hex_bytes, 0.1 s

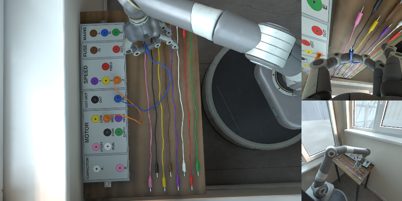R -29 1290 328, 12 94 -31, 93 0 36, 4, tips 0 -16 158, 30 95 176, 0 11 161, -30 95 177. Base. Camera 1373, -1 99 12, 100 1 0

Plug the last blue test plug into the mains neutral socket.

82582188E800800800FFF800800800800800800800800800800800800800800800
